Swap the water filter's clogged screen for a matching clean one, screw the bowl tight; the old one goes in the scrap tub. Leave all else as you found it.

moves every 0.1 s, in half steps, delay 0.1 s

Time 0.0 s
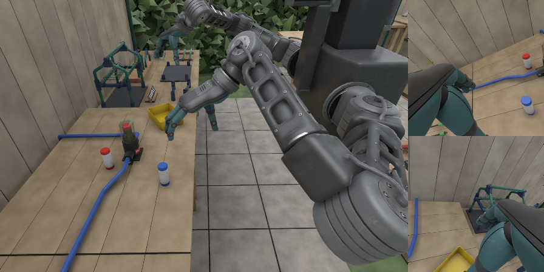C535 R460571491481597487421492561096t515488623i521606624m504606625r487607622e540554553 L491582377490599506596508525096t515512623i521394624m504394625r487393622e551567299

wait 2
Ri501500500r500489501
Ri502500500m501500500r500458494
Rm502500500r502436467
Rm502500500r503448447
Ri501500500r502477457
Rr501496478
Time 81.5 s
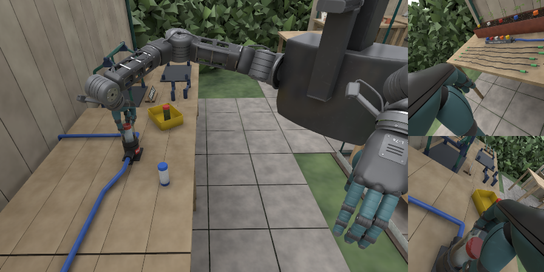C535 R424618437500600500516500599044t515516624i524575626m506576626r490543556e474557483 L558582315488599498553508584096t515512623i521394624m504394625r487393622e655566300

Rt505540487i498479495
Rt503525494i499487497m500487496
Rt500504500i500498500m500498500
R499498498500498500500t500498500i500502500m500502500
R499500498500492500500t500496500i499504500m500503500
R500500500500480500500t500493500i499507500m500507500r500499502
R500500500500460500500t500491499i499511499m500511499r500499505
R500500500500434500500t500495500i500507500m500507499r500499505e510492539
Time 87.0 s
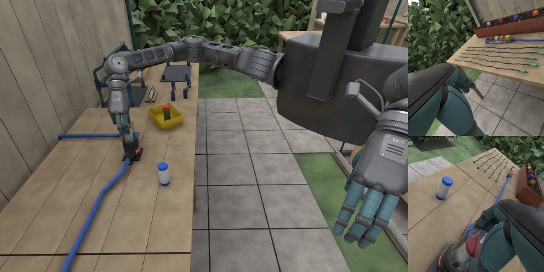C535 R425617437500600501492501400044t515517625i524576625m506576625r490541557e491573522 L558582315488599498553508584096t515512623i521394624m504394625r487393622e655567300

R499502496501592502500
R499502498501590502500
R499500498500590500500r499501499
R499500498500592500500
R497500499500596500500
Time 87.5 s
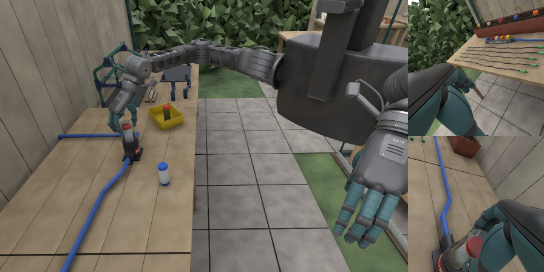C535 R425618437501600500422501438044t514517625i524575625m506576625r490542556e495575527 L558582315488599498553508584096t515512623i521394624m504394625r487393622e655567300

R497500499501600502500
R497500499503608501500e458468448
R497500499502614499500e446454429 Le498504501
R498500501502616499500
R499500503503618501500
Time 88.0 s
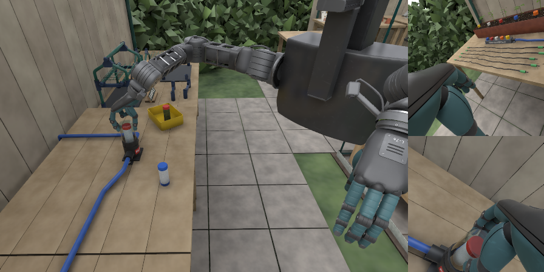C535 R425618437501600499401501516044t513517624i524575625m506576625r489543555e487569518 L558582315488599498553509584096t515512623i521394624m504394625r487393622e655566300

R498500501504618499500e451458398
R498500501504612499500
R501498502504596499500
R501498502504580499500
R501498502502564499500e487492452
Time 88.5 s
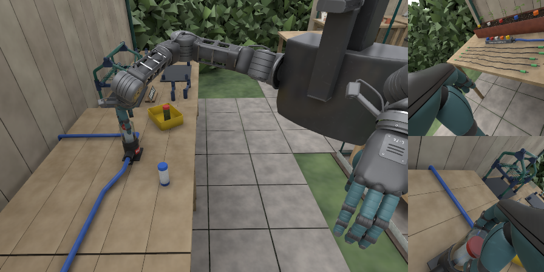C535 R424618437500600498465501594044t513517624i524575625m507577625r489543555e475561493 L558582315488599497553509584096t515512623i521394624m504394625r487393622e655567300

R503498501502550499500t510548480m499474490
R503498501502540499500e495488472
R503498501502534499500t513549480
R503498501502528499500e498488480
R504498501499522498500t516549480
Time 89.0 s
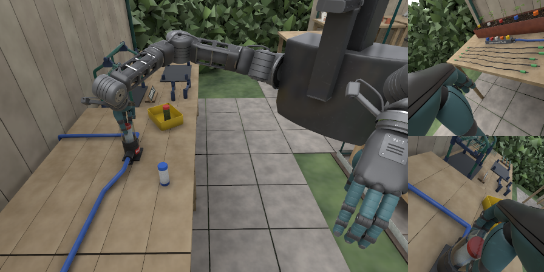C535 R424618437499600499500501600043t508517624i525574625m509577625r489543555e474560487 L558582315488599498553509584096t515512623i521394624m504394625r487393622e655567300

R504498501499514498500t519549479
hold
Rt522549479m496472489
hold
Rt515532492i496486497m497482495
Rt502506500i499498500m499497500
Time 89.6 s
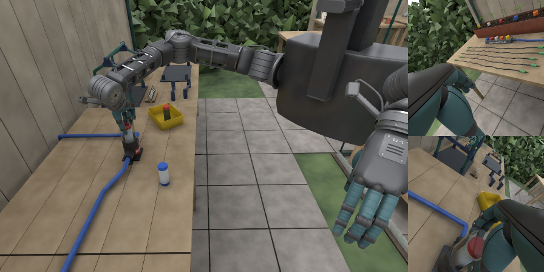C535 R424618437499600499508501600043t506517624i526574625m510578626r489543555e474559485 L558582315488599498553509584096t515512623i521394624m504394625r487393622e655567300

Rt500498500i500502500m500502500
Rt500497500i500504500m500503500
Rt502491499i500508499m500507499r500499502
Rt506481499i500520499m498519499r500499505
Rt507481500i498521500m498518500r501498507
Rt506489500i497513500m497509500r501498506
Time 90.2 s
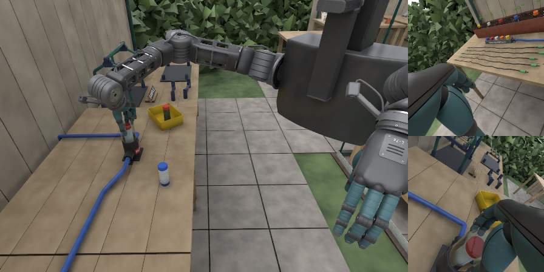C535 R425618437500600499510501599073t509503623i527589625m509592625r489542559e474559485 L558582315488599498553508584096t515512623i521394624m504394625r487393622e655567300

Rt504498501i497503500r500499505
Ri499498500
Rr500500502
Rt501501500
R500496500r500500501e501490497
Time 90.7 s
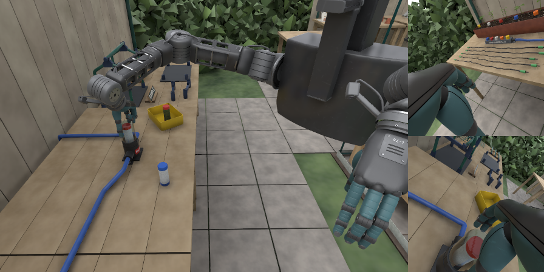C535 R425618437500600499511501599084t515497624i524596625m507596625r490540565e474559485 L558582315488599498553508584096t515512623i521394624m504394625r487393622e655567300

R500486500e503482497
R500472500e506472498
R500456500500498500500e507464496
R502444499503490503500e510458499
R506440500507474510500e515460514
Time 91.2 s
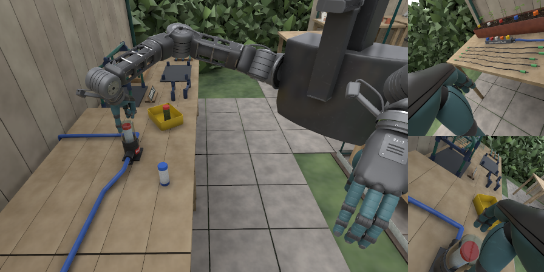C535 R425609437499600500508500600083t515497624i524596625m507596625r490540566e475551484 L558582315488599498553509584096t515512623i521394624m504394625r487393622e655567300

R513442500510458518500e517468533
R521448502509450522500e520480550
R529454505508450525500
R534458508506450525500
R538460509504448526500
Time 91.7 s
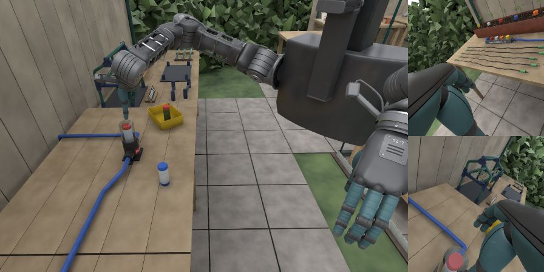C535 R429597438480598503472491596084t515497624i524596625m507596625r490540566e479547494 L558582315488599498553508584096t515512623i521394624m504394625r487393622e655567300

R541466510502448525500
R543470511499452523500
R539476511498458521500e522572571
R530482507499468515500e518564549
R514492506499484509500
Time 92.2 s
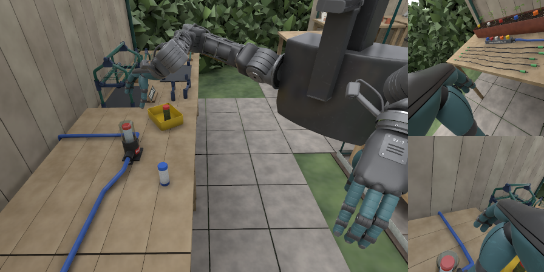C535 R438589441461592491437481576084t515497624i524596625m507596625r490540566e486558514 L558582315488599498553508584096t515512623i521394624m504394625r487393622e655567300

hold
R500500500500500500500
hold
hold
hold
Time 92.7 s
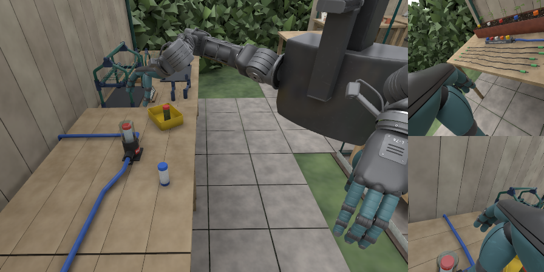C535 R439588441459591489435480573084t515497624i524596625m507596625r490540566e487562517 L558582315488599498553508584096t515512623i521394624m504394625r487393622e655567300

hold
hold
hold
hold
hold
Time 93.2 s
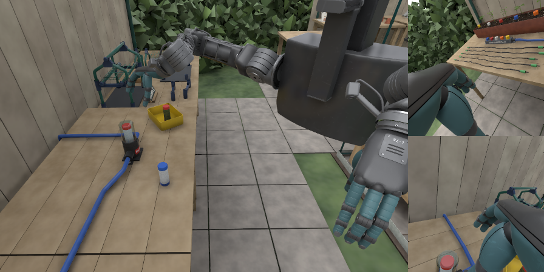C535 R439588441459591489435480573084t515497624i524596625m507596625r490540566e487562517 L558582315488599498553508584096t515512623i521394624m504394625r487393622e655567300

done
